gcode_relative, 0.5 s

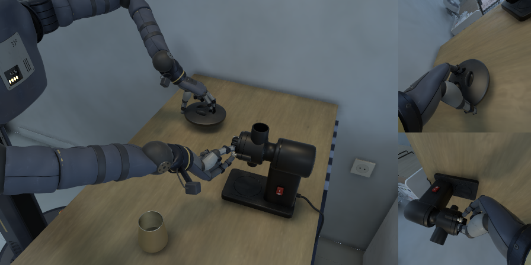R 714 -75 166, 71 69 10, 3 11 -99, 11, tips 15 29 124, 15 66 125, 7 44 70, -10 41 62, -22 39 58. L 570 277 48, 8 1 -100, -99 -9 -8, 88, tips 14 8 124, 23 -94 125, 5 -96 126, -10 -42 56, -22 -42 51. Base. Camera 730 -697 717, -12 78 -61, 99 16 1

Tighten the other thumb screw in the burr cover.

T1 G91 G1 X2.7 Y-0.3 Z0.6 A-11.9 B2.1 C-0.3 S10.0
T1 M100 (middle) 0.1 -0.6 1.5
T1 M100 (ring) 0.1 0.0 3.4
T1 M100 (little) 0.7 0.7 1.0
T2 G91 G1 X0.0 Y0.0 Z0.0 A0.0 B0.0 C0.0 S73.5
